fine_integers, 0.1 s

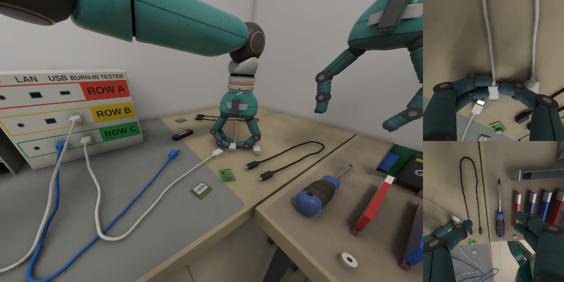R 419 -231 130, -5 5 -100, -84 -54 1, 73, tips 0 -46 145, 12 45 147, -12 45 146. L 524 -58 -2, -6 5 -100, -36 -93 -2, 9, tips 0 15 128, 12 -9 129, -12 -13 130. Base. Head 0 29. Camera 194 0 198, 88 0 -48, 0 -100 0
41874,-23142,13049,-27388,14911,1082,7345,0,-4588,14542,1152,4461,14666,-1151,4474,14647,52424,-5823,-201,-30507,5740,1022,934,0,1524,12788,1151,-906,12866,-1152,-1334,12977,0,0,0,14,4993

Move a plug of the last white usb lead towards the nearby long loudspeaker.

41891,-23147,13045,-27388,14911,1084,7328,0,-4599,14537,1151,4423,14703,-1152,4499,14685,52426,-5808,-333,-30518,5692,1076,0,0,507,12276,1151,-112,12579,-1151,-398,12528,-6,-1,2,-13,4989
